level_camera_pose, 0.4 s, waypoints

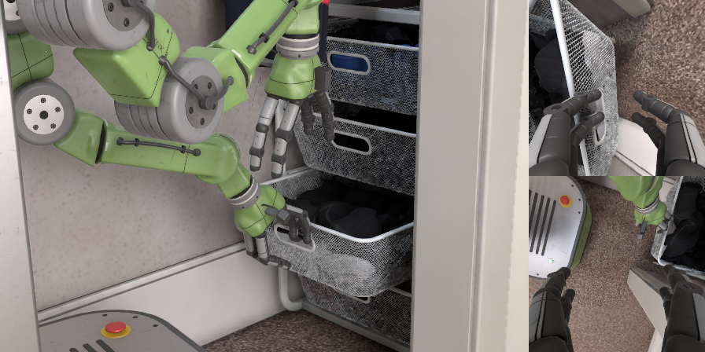R 36 349 1264, -4 98 19, 56 -13 82, 126, tips 18 -74 147, 18 74 147, -18 74 147, -18 -74 147. L 32 605 1501, 49 80 36, -64 61 -48, 45, tips 18 31 147, 18 -30 147, -18 -26 146, -18 31 147. Camera 897, -1 30 95, 100 2 0
R509587566496598519556487582126t500500500i500500500m500500500r500500500 L508651625549580536436561452045t500500500i500500500m500500500r500500500

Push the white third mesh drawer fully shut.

L525651640549579537436561453045i500499500m500487501r500500501
